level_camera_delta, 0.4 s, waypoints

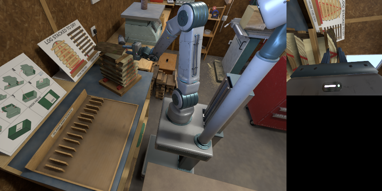R -117 483 882, -90 8 43, -7 -100 4, 25. Base. Camera 844, 1 73 68, 100 -2 0

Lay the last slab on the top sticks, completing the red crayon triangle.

R517528515504516508476 B501500500
